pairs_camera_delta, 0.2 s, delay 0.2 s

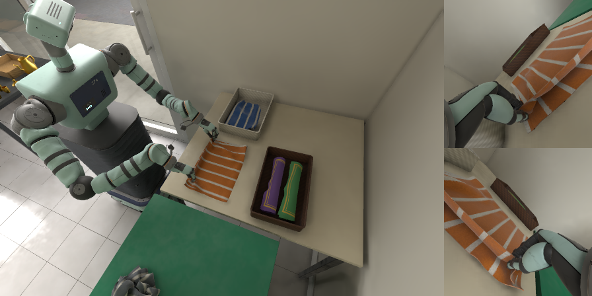R -132 137 932, 28 66 70, 88 11 -46, 0, tips 14 31 106, 18 42 106, 3 41 107. L -42 -52 1071, 29 65 70, -88 -11 46, 0, tips 13 -33 105, 19 -42 105, 4 -39 105. Base. Camera 838, -7 -61 -79

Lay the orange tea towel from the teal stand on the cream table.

R: position x=+1 y=+2 z=+0 thumb thumb_x=+5 thumb_y=+42 thumb_z=-26 index index_x=-4 index_y=-28 index_z=-17 middle middle_x=+2 middle_y=-16 middle_z=-10 | L: position x=+1 y=+0 z=-1 thumb thumb_x=+2 thumb_y=-25 thumb_z=-11 index index_x=-3 index_y=+16 index_z=-8 middle middle_x=+0 middle_y=+7 middle_z=-5 | base forward=+0 left=+0 turn_left=+0.0
